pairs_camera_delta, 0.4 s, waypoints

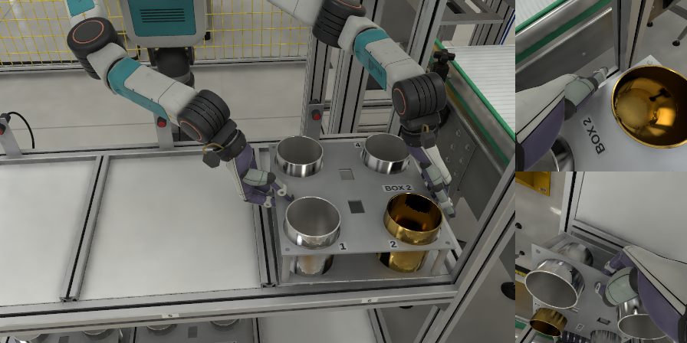R 58 49 844, 94 34 -1, -24 68 70, 0, tips 15 46 118, 20 59 122, 8 58 124, -13 60 120, -28 66 108. L 297 67 871, -42 81 41, -91 -33 -26, 0, tips 64 -96 80, 24 -55 98, 5 -54 100, -12 -50 95, -29 -48 85. Camera 733, 1 -73 -68

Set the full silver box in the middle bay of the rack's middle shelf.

R: position x=-3 y=-16 z=-11 rotation rx=+0.9 ry=-0.4 rz=+0.4 thumb thumb_x=+7 thumb_y=+32 thumb_z=-24 index index_x=+0 index_y=-22 index_z=-9 middle middle_x=-2 middle_y=-17 middle_z=-9 ring ring_x=+1 ring_y=-10 ring_z=-4 little little_x=+0 little_y=-2 little_z=+0 | L: position x=+0 y=-17 z=-13 rotation rx=+0.3 ry=+0.9 rz=-0.8 thumb thumb_x=+0 thumb_y=+1 thumb_z=-1 index index_x=-2 index_y=+5 index_z=-8 middle middle_x=+0 middle_y=+0 middle_z=+0 ring ring_x=+0 ring_y=+0 ring_z=+0 little little_x=+0 little_y=+4 little_z=-5
